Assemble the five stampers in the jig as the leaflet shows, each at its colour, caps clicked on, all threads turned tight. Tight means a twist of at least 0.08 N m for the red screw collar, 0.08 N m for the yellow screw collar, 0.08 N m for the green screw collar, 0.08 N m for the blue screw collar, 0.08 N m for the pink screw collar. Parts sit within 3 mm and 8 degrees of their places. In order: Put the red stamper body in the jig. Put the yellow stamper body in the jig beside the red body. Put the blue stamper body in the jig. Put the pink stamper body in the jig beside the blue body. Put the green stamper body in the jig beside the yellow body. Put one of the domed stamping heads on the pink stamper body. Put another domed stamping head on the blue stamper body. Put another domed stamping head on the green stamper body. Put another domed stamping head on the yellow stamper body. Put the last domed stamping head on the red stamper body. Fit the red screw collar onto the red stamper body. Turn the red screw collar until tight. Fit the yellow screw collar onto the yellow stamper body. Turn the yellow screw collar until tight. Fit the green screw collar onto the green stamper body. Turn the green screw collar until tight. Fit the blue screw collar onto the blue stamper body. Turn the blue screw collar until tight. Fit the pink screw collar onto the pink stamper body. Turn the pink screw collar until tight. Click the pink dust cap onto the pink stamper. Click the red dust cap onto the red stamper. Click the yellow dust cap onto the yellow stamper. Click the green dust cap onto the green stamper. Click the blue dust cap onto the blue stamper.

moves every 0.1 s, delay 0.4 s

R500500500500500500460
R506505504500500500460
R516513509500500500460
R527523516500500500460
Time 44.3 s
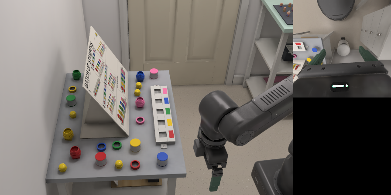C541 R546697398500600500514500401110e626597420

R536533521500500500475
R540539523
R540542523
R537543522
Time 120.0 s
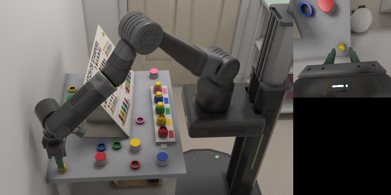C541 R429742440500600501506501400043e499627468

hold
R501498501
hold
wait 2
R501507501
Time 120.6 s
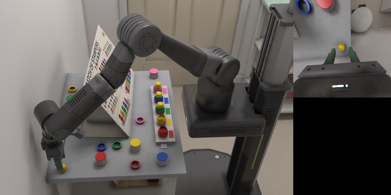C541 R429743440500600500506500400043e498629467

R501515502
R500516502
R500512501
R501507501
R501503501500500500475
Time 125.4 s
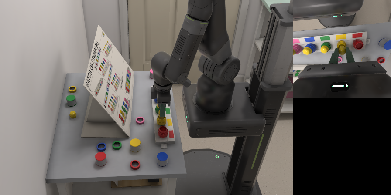C541 R518735497500600500506500400023e545588497

R501506500
R500505500
R500504500
hold
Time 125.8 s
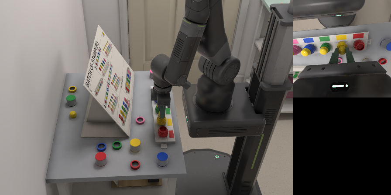C541 R518738498500600500506500400023e541590494

hold
R500500501
hold
R500500501500500500513
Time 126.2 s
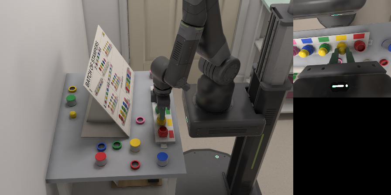C541 R518740498500600500506500400023e538591492

hold
hold
hold
R500498500
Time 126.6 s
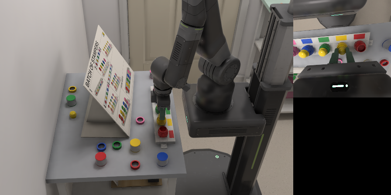C541 R518741498500600500506500400023e537592491

R498490498500502501500
R494482495500507503478
R483480488500517506500
R472483480501527509500
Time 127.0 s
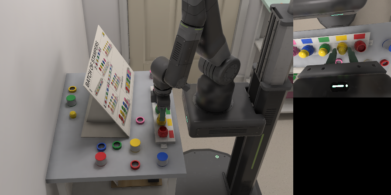C541 R518741498500600500506500400036e537592492

R467487477502532511500
R468490477503532511500
R469492478505532511500
R466494478507535511500
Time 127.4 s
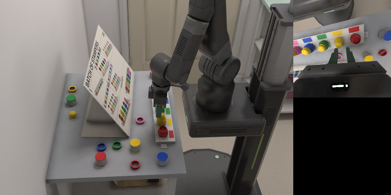C541 R513734494494600501488500401015e545588496

R464495478509536512500
R465497479510535511500
R468499481512532510500
R471500484513531508500
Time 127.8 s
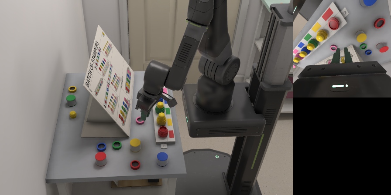C541 R500730484482597514444501417014e546589492

R472501486514531506500
R473501491514531504500
R474502496515531503500
R477504500514529501500
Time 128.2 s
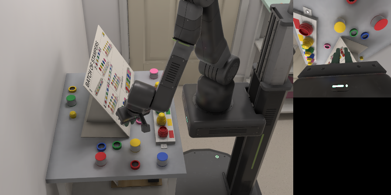C541 R485729475480590539411501454014e537596478

R481506502512526500500
R486508503509520499500
R491509503506513499500
R497506502503506499500
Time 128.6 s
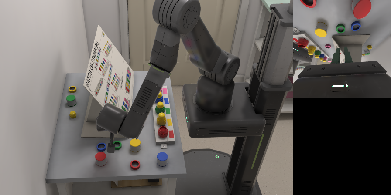C541 R473730471500578563400500499014e523609465

R500502501501502500500
hold
hold
R501499501
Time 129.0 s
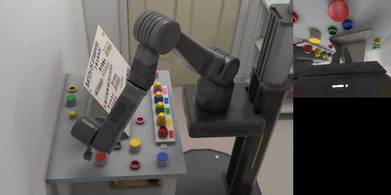C541 R468733472518570569403500525014e511622460

hold
R501498501
R502498502
hold
R501499501
hold
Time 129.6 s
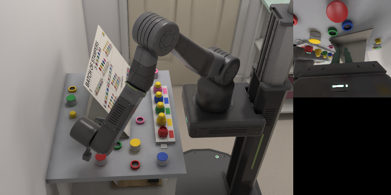C541 R468734472519570569403500526014e510623460

hold
R501502507
R502506517
R502509524
R503510525
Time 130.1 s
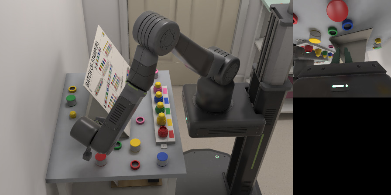C541 R468733472518570569403500526014e510623460

R505508520
R509504512
R513501505
R515500502
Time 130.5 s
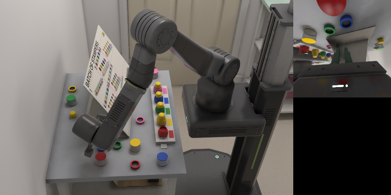C541 R468736479519570569403500526014e508622462

R515500501
R514499500
hold
R499499501
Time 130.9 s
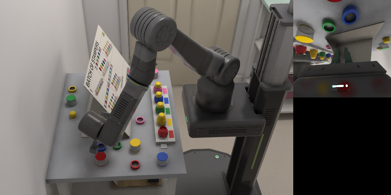C541 R472738483518570569403500526013e508621463

R495496493
R497490480
R500487473
R501488476
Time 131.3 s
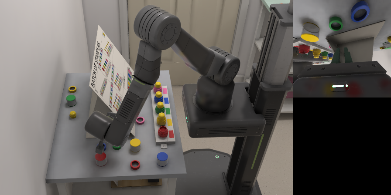C541 R476738483518570569403500526014e511620463

R501492485
hold
hold
hold
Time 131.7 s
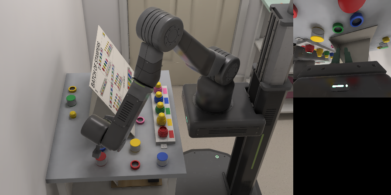C541 R475734475518570569403500526014e512620461

hold
hold
R500500501
hold
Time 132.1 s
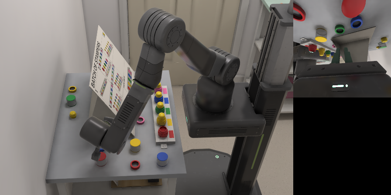C541 R475733472518570569403500526014e514620459

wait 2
R493495501497496501530
R483492501494491502500
R473495502490486502500
R466501501487483501500
R462504501485481501500
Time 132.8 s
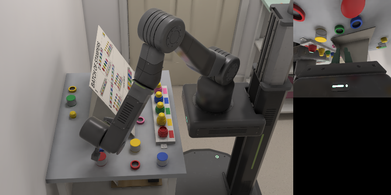C541 R475733472518570569403500526014e513620459

R461507501484480501500
R462507501484480500500
R464508502485481498500
R466508503485482497500
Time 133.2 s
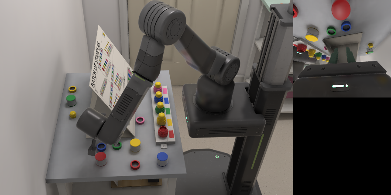C541 R464732472505579561400501507037e514616464

R469507505485482496500
R475504509485481495500
R481502514486480494500
R488500519486479493500
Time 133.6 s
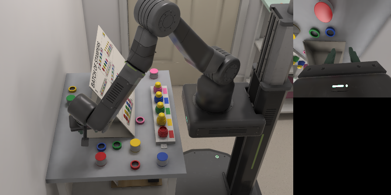C541 R447735472491591541402500479044e510615472

R492500525487477492500
R494503534489473491500
R493506542492470492500
R491508547495467495500
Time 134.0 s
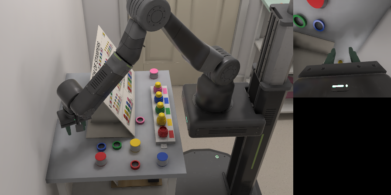C541 R436738475491598518412500453044e504615481

R489508548498463498500
R489505541500461500500
R491501531501463501500
R494500520501469502500
